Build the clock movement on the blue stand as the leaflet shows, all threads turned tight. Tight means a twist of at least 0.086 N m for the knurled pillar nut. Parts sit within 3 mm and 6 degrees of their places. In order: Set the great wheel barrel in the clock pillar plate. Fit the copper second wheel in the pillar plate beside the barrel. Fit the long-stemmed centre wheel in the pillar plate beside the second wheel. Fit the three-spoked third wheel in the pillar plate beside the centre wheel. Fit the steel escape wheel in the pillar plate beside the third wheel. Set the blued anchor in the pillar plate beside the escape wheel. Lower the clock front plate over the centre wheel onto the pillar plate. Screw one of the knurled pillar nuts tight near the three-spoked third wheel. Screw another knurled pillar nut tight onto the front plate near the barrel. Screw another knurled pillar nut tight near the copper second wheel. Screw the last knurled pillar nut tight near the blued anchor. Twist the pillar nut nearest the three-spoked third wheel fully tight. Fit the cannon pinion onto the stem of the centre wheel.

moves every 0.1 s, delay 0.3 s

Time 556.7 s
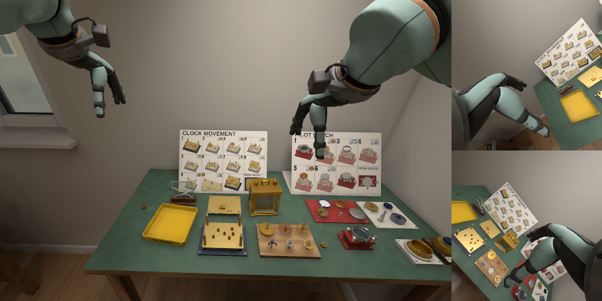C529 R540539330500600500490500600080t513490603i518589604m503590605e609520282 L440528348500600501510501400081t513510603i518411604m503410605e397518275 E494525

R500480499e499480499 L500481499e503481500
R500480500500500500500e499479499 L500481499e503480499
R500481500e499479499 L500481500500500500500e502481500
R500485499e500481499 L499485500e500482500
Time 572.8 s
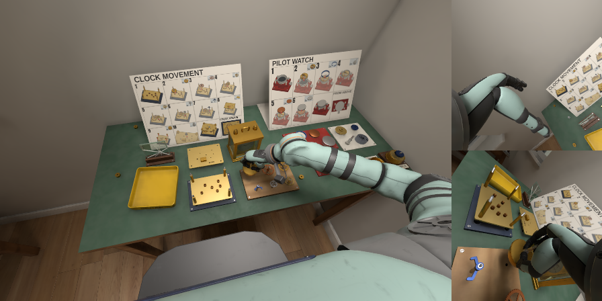C555 R522643333494600504412493547000t515529590i516546592m506536554e609592285 L426522352500600500520500402081t513510603i518411604m503410605e392509273 E488553

R453494480e462525508
R453498480
R455500480
R458503481
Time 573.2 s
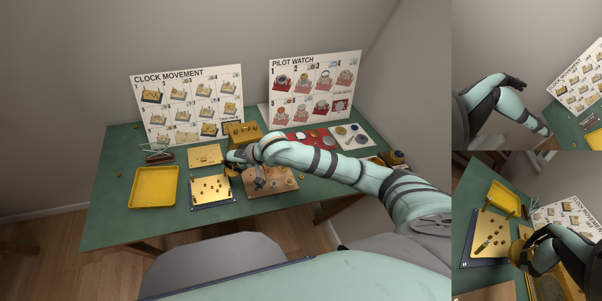C555 R505635326494600504412493548000t515529590i517546592m506537553e600597291 L426522352500600500520500402081t513510603i518411604m503410605e393509273 E488553

R466507484
R475512488
R487515493
R496516497
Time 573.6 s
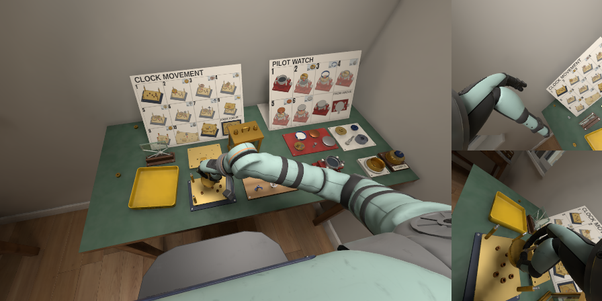C555 R486637318494600504412493548000t515529590i517546592m506537553e582607293 L426522352500600500520500402081t513510603i518411604m503410605e393509273 E488553

R500512499
R501508499
R501504499
R501501499
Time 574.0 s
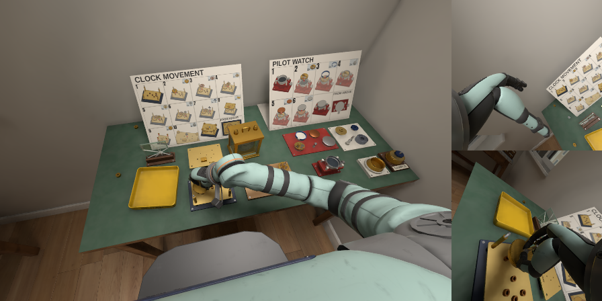C555 R480644316494600504412493547000t515529590i517546592m506537553e575611291 L426522352500600500520500402081t513510603i518411604m503410605e393509273 E488553

hold
R500499499
hold
hold
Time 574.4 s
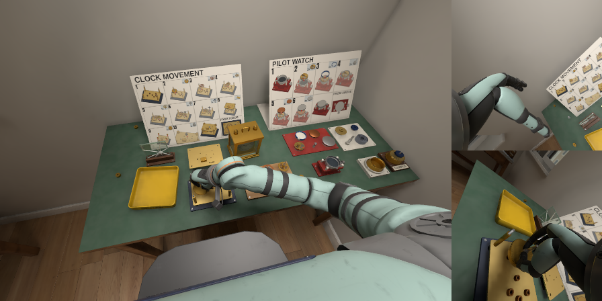C555 R480647316494600504412493547000t515529590i517546592m506537553e575611290 L426522352500600500520500402081t513510603i518411604m503410605e393509273 E488553

hold
hold
hold
R502498500
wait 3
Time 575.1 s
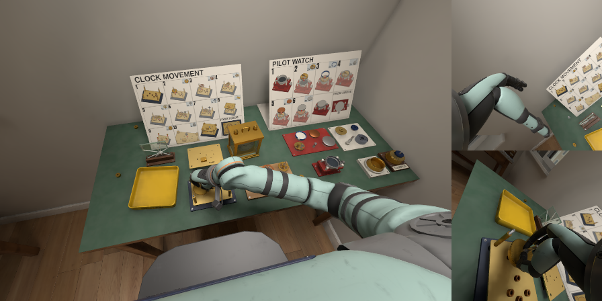C555 R480647316494600504412493547000t515529590i517546592m506537553e575612290 L426522352500600500520500402081t513510603i518411604m503410605e393509273 E488553

R500500496501500500500
R501502493502500500500
R501504494
R501506498
R501506499
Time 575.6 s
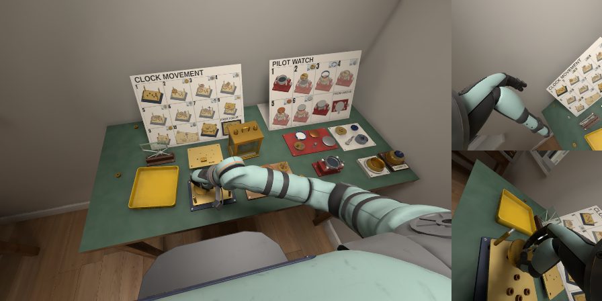C555 R480647316494600504412493547000t515529590i517546592m506537553e576612289 L426522352500600500520500402081t513510603i518411604m503410605e393509273 E488553

R501503499
hold
R501499499
hold
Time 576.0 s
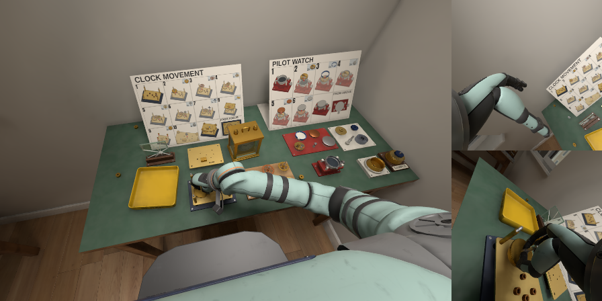C555 R481650315494600505412492547000t515529590i517546592m506537553e576613287 L426522352500600500520500402081t513510603i518411604m503410605e393509273 E488553

hold
R501499500t501503498i500497498
Rt500499500i500499500
Ri500501500
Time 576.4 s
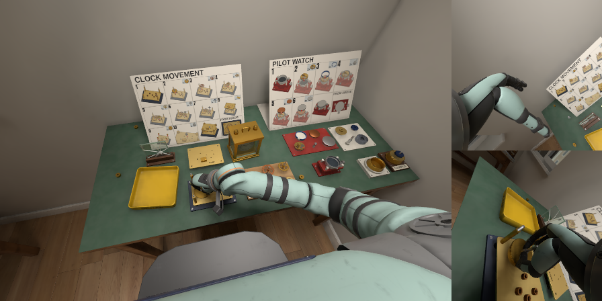C555 R481650315494600505412492547000t515529590i517546592m506537553e576613287 L426522352500600500520500402081t513510603i518411604m503410605e393509273 E488553

R501499499t499498500i500502500
Rt500498500i500503500
Rt500497500i500503500
Rt500496500i500504500
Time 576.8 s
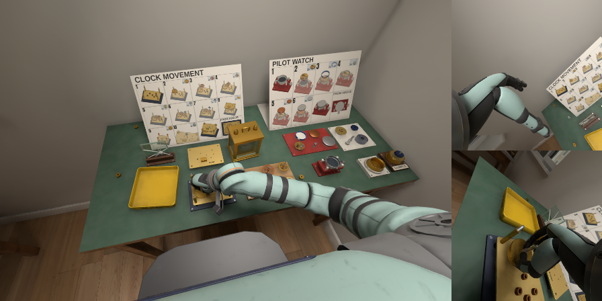C555 R481650315494600505412492547002t515527591i516547592m506537553e576613287 L426522352500600500520500402081t513510603i518411604m503410605e393509273 E488553

Rt500496501
Rt500496500
hold
R501493499i500499500
